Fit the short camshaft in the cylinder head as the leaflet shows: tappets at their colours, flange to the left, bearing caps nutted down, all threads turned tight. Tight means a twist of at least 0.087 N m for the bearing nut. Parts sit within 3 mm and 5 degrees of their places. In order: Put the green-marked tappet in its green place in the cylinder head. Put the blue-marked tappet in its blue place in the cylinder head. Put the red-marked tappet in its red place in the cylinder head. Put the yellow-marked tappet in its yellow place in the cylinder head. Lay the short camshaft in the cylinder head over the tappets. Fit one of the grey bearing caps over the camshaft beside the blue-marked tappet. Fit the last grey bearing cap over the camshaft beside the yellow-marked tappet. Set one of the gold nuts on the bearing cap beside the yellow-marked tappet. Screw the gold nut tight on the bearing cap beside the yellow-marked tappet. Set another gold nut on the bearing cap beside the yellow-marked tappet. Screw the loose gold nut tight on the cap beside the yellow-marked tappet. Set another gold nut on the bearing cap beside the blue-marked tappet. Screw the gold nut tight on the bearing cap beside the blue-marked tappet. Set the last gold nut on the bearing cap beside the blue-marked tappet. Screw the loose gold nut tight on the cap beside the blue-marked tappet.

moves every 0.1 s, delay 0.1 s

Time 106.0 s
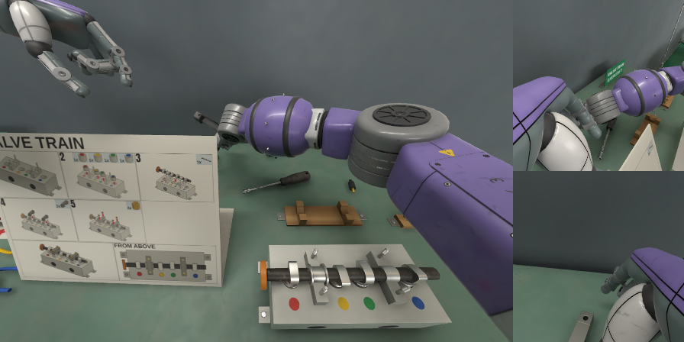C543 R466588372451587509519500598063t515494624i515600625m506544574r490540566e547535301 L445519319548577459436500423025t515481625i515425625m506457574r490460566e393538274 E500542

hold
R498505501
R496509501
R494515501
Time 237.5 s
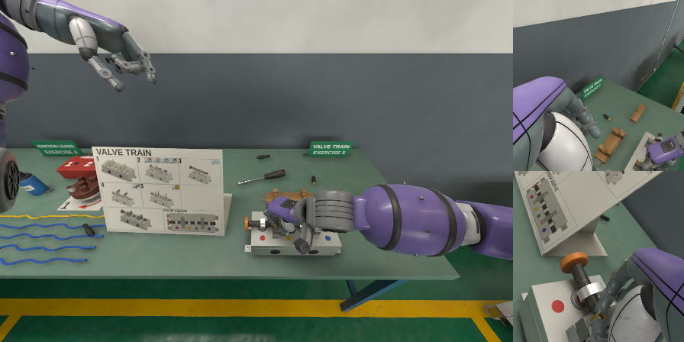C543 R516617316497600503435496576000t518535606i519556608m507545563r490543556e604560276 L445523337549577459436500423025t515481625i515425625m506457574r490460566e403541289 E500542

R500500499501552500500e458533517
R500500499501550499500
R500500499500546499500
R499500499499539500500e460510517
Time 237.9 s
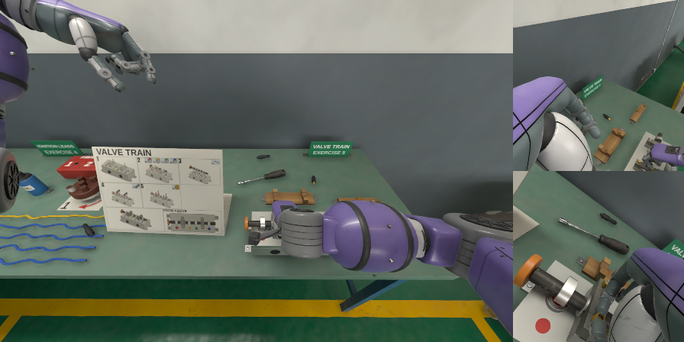C543 R516617316500600505510495599000t518535606i519555608m507545563r490543556e589573281 L445523337548577459436500423025t515481625i515425625m506457574r490460566e403541289 E500542

R498500499500528500500e473475531
R499500500500516499500e484468529
hold
hold
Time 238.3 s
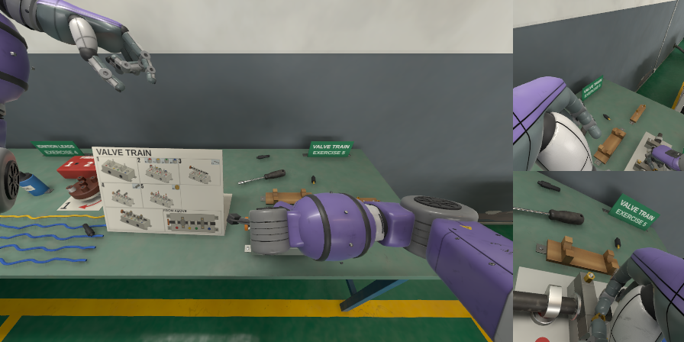C543 R516617315502600505550495587000t518535606i519555608m507545563r490543556e578570290 L445523337548577459436500423025t515481625i515425625m506457574r490460566e403541289 E500542

hold
R500500500500498500500t501507497i501493496
R500500500500495500500t500502499i500498499
R500500501500488500500t500499500i500501500
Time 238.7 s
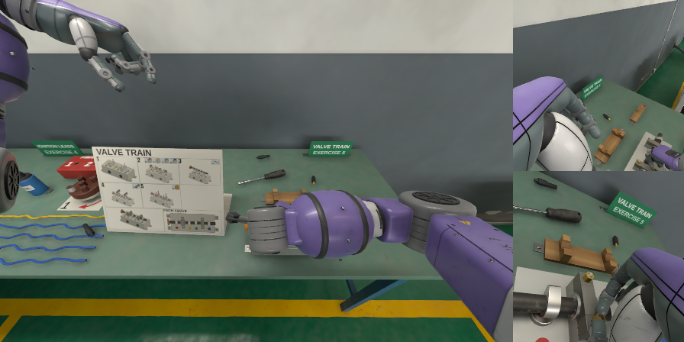C543 R516617315502600505550495586000t518535606i519555608m507545563r490543556e578569291 L445523337549577459436500423025t515481625i515425625m506457574r490460566e403541289 E500542

R499500501499480500500t500498500
R500500501500469500500t500498500i500502500e528480495
R500500501500459500500t500497501i500502500
R500500501500454500500t500494501i499507499m500500502r500499501
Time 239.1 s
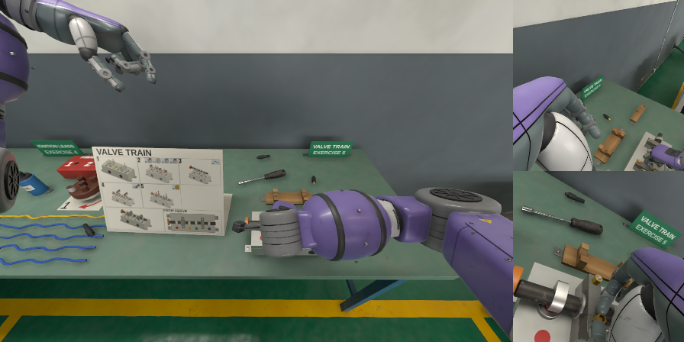C543 R516617315501600505525495597003t518533606i519557608m507545563r490543556e585564290 L445523337549577459436500423025t515481625i515425625m506457574r490460566e403541289 E500542

R500500500499452500500t500494502m500499506r500498505e540470480
R500500500499450500500t500498500i499505500r500499505
R500499501500449501500t499502499m500500506r500499505
R500501500499450501500m499500506r500499505e517466494
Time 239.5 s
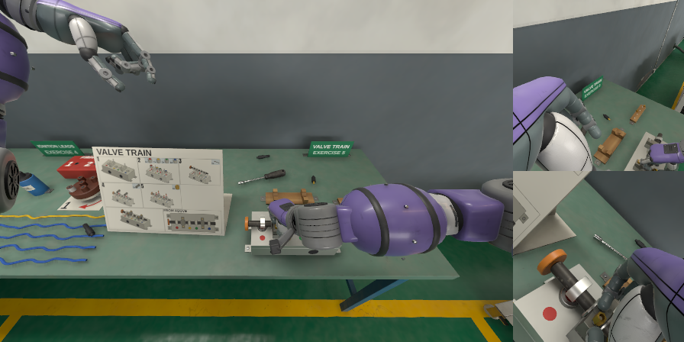C543 R516617316499600504459496591011t518527607i518564607m507544568r490542560e600553283 L445523337549577460436500423025t515481625i515425625m506457574r490460566e403541289 E500542

R499500500499451501500r500499504
R499499502500461501500i499500500r500499503
R499498502500472502500m500500501e487462515
R500500501499480501500e483466516
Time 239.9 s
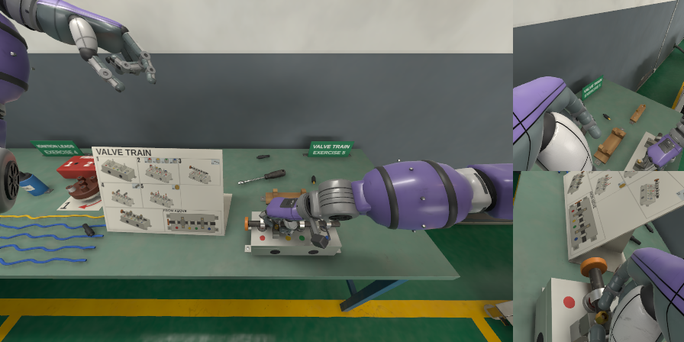C543 R515617315497600503415496552009t517530606i518564608m506543573r490541565e603539283 L445523337549577459436500423025t515481625i515425625m506457574r490460566e403541289 E500542

R500500501500481500500r500500501e484475513
R500500502500481499500e493497505
R499500501500476499500e502523498
R499501499499471500500
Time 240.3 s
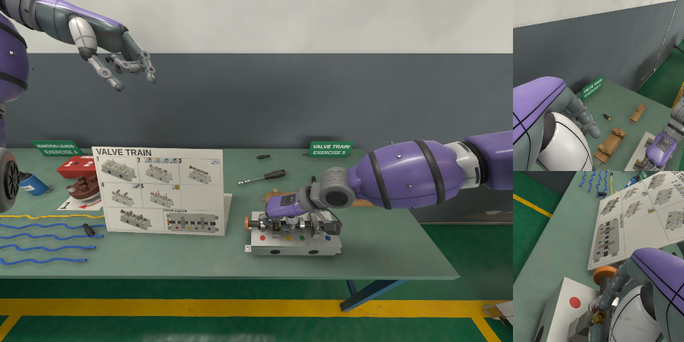C543 R515617316496600502403495524009t517530606i518564608m506543574r490540566e598530288 L445523337549577459436500423025t515481625i515425625m506457574r490460566e403540289 E500542

R500500498499467501500
R499499499500461501500
R498500499500454500500
R498501499500451500500
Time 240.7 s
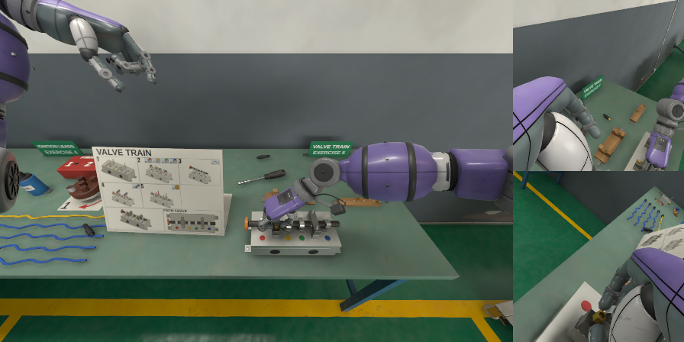C543 R515617316496600499403496476009t517530606i518564608m506543574r490540566e597542289 L445523337549577459436500423025t515481625i515425625m506457574r490460566e403541289 E500542

R498500499500449500500e459507524
R499501499500449500500
R499500499500449500500e454500521
R500500499500451499500
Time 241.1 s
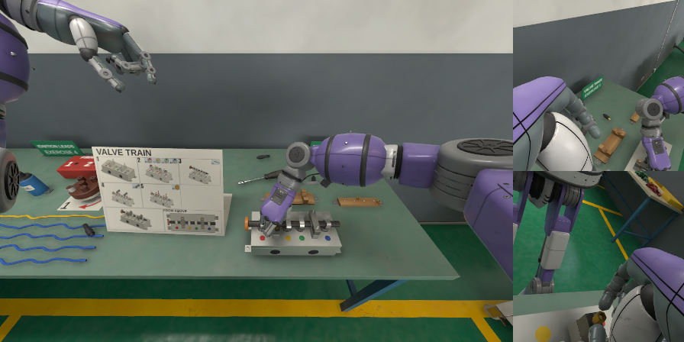C543 R514617315497600496442495419009t517530606i518564608m506543574r490540566e581546298 L445523337548577459436500423025t515481625i515425625m506457574r490460566e403541289 E500542

R500500499501450499500e456495514
R501501499501450499500e458491512
R501501499501452499500
R501501500501462499500
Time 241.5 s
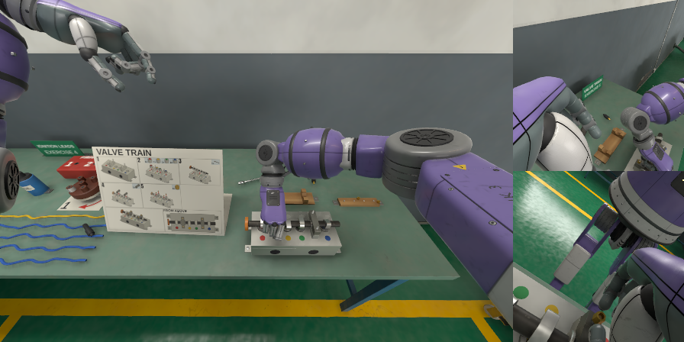C543 R514617315499600495508495400009t517530606i518564608m506543574r490540566e564545304 L445523337548577459436500423025t515481625i515425625m506457574r490460566e403541289 E500542

R501501500501471499500e482495503
R501501500500483500500
R501501500500494500500
R500500500
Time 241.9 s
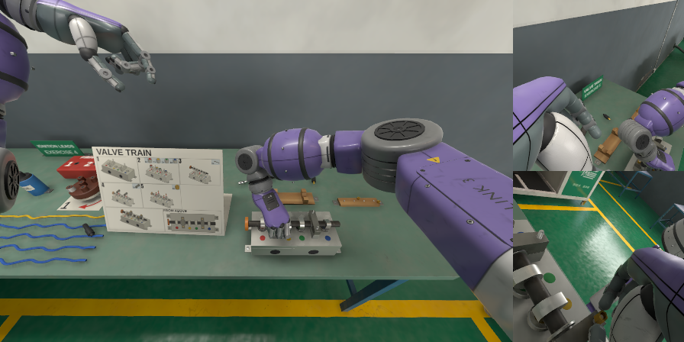C543 R515618315502600496549495413009t517530606i518564608m506543574r490540566e556543305 L445523337549577459436500423025t515481625i515425625m506457574r490460566e403541289 E500542

hold
hold
hold
Rt501504500i501495500
hold
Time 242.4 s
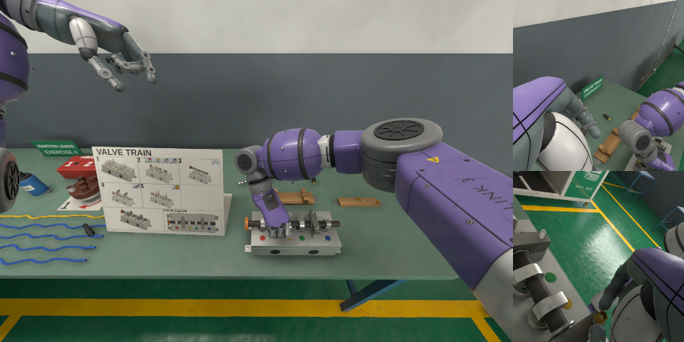C543 R515618315502600496549495413009t517530606i518564608m506543574r490540566e556543305 L445523337549577459436500423025t515481625i515425625m506457574r490460566e403541289 E500542

Rt500504500i500495500
Ri500495500
Rt500502500i501495500
Ri501494499
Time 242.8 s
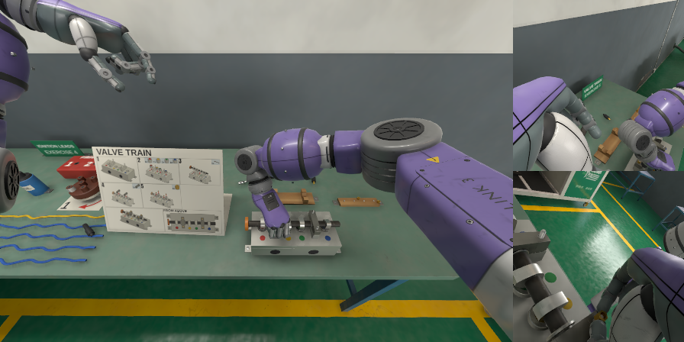C543 R515618315502600496549495413001t517534606i518558608m506543574r490540566e556543305 L445523337549577459436500423025t515481625i515425625m506457574r490460566e403541289 E500542

Ri500500499
Rt500501499i500497498r500500499
Rt500505497i501493496m500500497r500500497
Rt501508496i502490495
R500500500500503500500t501507496m500500497r500500497
R499500501500511500500t501508496i502490495m500500497r500500497
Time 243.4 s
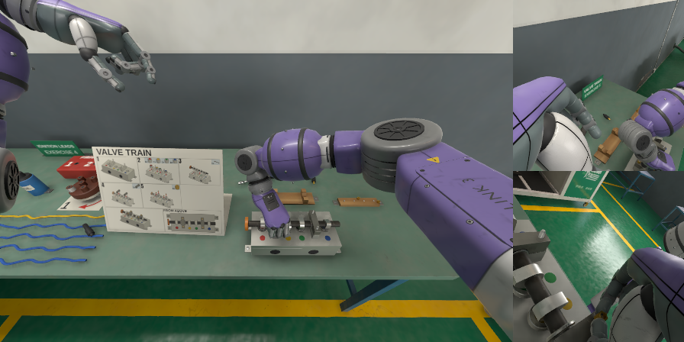C543 R515618314502600496549495413000t517536605i519556608m506543571r490540563e556543305 L445523337549577459436500423025t515481625i515425625m506457574r490460566e403541289 E500542

R499500501500522500500m500500497r500500497
R500500502500534500500m500500497r500500497e520502497
R500500502500543500500m500500497r500500497
R500500502500548500500
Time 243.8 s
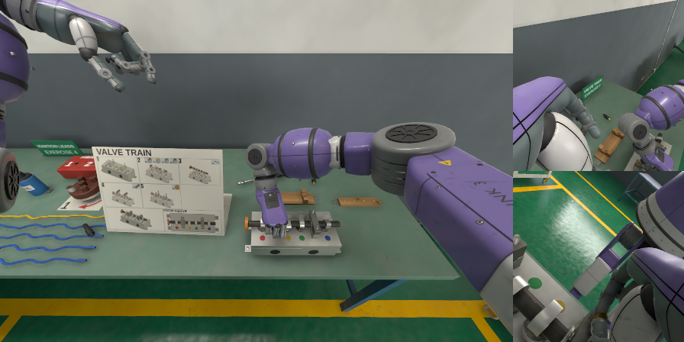C543 R515618315501600496515495401000t517536605i519556608m506544568r490540560e561544304 L445523337549577459436500423025t515481625i515425625m506457574r490460566e403541289 E500542

R500500502500551500500m500500497r500501498e542502488
R500500502500551500500
R501500502500552500500e546497482
R501500502500551501500m500501498r500501499
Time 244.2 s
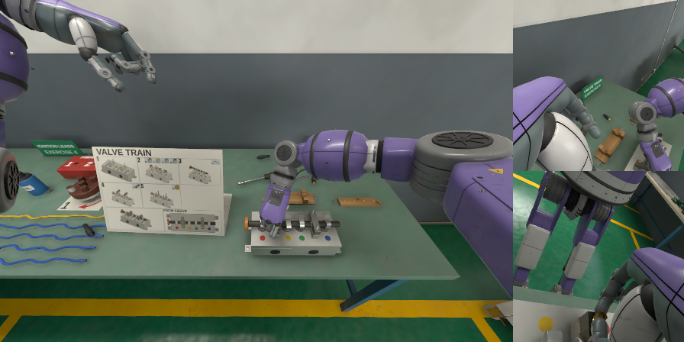C543 R514618315499600497447496415000t517536605i519555608m506544564r490541557e576545300 L445523337549577459436500423025t515481625i515425625m506457574r490460566e403541289 E500542

R501500502500550501500e542493477
R502500501500552501500
R502500501500548501500r500501499e531484480
R502500501500540501500
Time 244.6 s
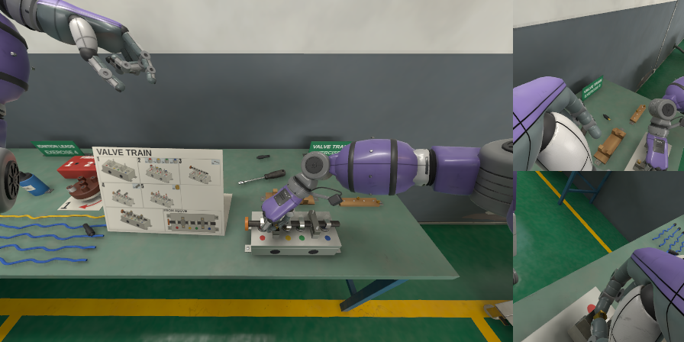C543 R515618316496600499405496470000t517536605i519555608m506545563r490542557e593542291 L445523337549577459436500423025t515481625i515425625m506457574r490460566e403541289 E500542

R501500501500532500500
R501501501501529500500
R502500500501527500500e498473501
R501500499500523501500e503490497
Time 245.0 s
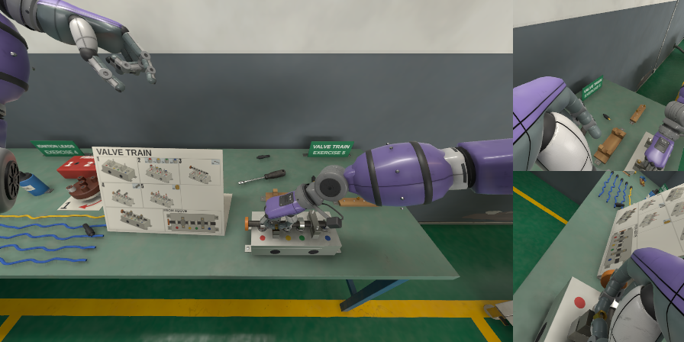C543 R515618316496600501401496515000t517536605i520555608m506545563r490543556e598534288 L445523337549577459436500423025t515481625i515425625m506457574r490460566e403541289 E500542

R500500498499521501500e512516490
R501500499499521500500
R501500500500522500500
R501501499500530499500
